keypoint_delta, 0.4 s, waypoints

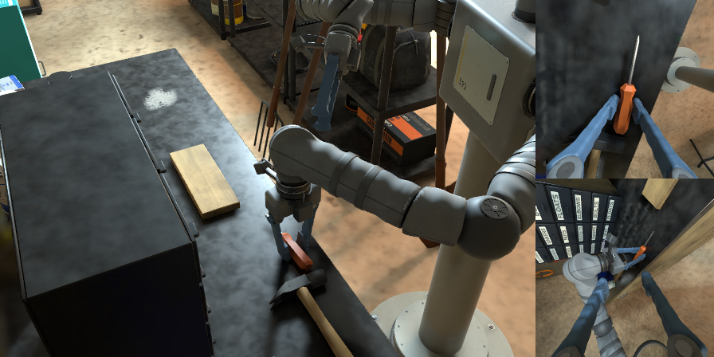R 93 622 929, -27 57 -77, 13 82 56, 66. L 29 829 764, 0 100 0, 87 0 49, 23. Camera 1804, -2 64 76, 100 3 0

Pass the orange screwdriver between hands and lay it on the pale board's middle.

R490511487495493499497496495 L483426496493497512539501528
